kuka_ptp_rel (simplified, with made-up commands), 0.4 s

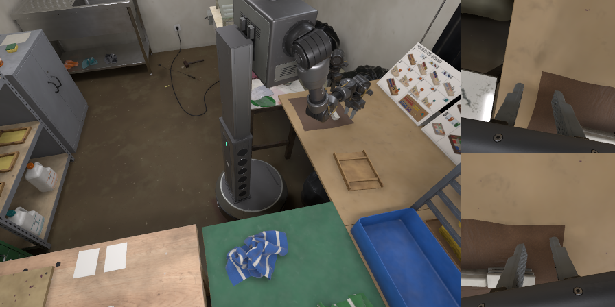R joints 20 -4 -21 76 25 -93 -8, 533 -148 880, 6 -2 -100, 9 -100 2, 34. L joints 29 -6 -14 62 -26 -87 32, 581 102 888, 8 -1 -100, -16 -99 0, 41. Torso joints 944. Base. Camera -466 -911 1864, 21 60 -77, 93 -37 -4

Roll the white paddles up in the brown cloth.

R: PTP_REL {A1 0.24, A2 0.12, A3 1.94, A4 -1.11, A5 5.45, A6 2.69, A7 6.94}
L: PTP_REL {A1 1.88, A2 -0.79, A3 -3.63, A4 -4.78, A5 1.91, A6 3.95, A7 0.27}
L: GRIP(36.0)
